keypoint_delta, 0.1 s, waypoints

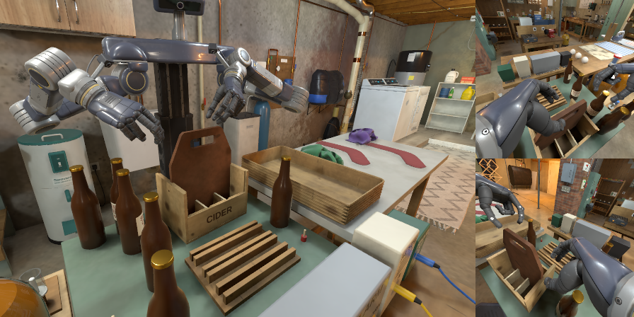R -216 169 568, 35 86 38, 87 -14 -48, 43, tips 15 18 125, 24 76 126, 7 76 125, -10 40 66, -22 39 60. L -66 134 680, -54 78 -31, -49 1 87, 44, tips 15 -17 124, 24 -76 125, 6 -76 125, -10 -40 66, -21 -39 59. Base. Camera 463, 1 36 93, 100 -3 0

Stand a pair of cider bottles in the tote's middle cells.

R480497505490516464489508488t500500500i500500500m500500500r500501500l500500500 L457471456520516531500509512t500500500i500500500m500500500r500500500l500500499 B500500500
